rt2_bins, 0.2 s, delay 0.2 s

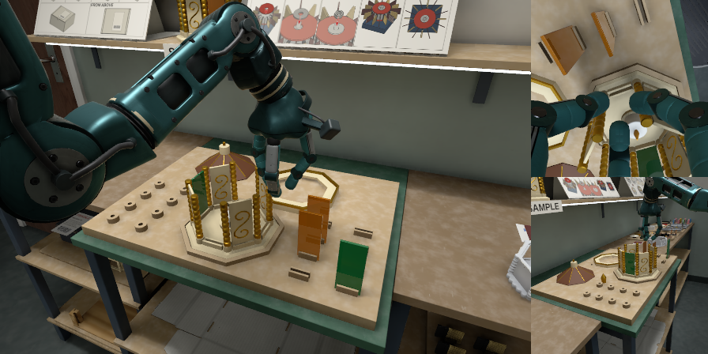R 327 -259 959, 0 1 -100, -25 97 1, 21, tips 0 -19 153, 16 9 153, -16 10 153. Base. Camera -156 -240 1242, 87 1 -49, 0 -100 -1

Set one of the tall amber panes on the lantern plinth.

0 123 119 116 128 129 120 218 128 128 128 128 128 128 128 128 128 128 128 128
